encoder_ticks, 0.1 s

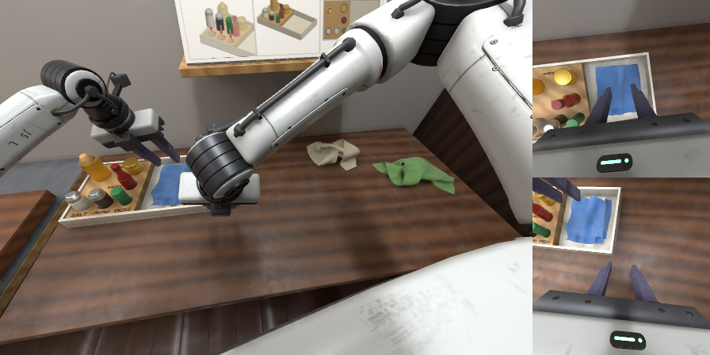R joints 112 14 -114 120 72 -67 125, 426 -7 910, 44 7 -90, -19 -97 -17, 44. L joints 77 26 -67 77 -110 84 36, 618 115 923, 28 -19 -94, -19 -97 14, 45. Torso joints 336. Base. Head -19 49. Camera 144 -25 1302, 62 -21 -75, -32 -95 0
3322,2208,756,3413,2867,1284,3465,44,2919,2348,1289,2925,797,3009,2457,45,336,0,0,2048,1834,2602

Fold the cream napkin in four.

3325,2277,745,3459,2863,1288,3499,44,2921,2361,1286,2955,810,3023,2421,45,336,0,0,2048,1835,2602
